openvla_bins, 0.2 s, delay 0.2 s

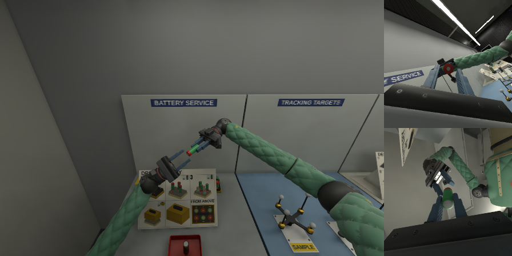R 19 94 663, -74 49 -46, 65 35 -68, 25. L -32 128 643, 80 -60 -1, 60 79 -15, 40. Base. Camera 788, 0 -91 -41

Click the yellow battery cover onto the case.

135 101 127 152 111 118 1 106 114 144 113 116 149 92 128 128 128
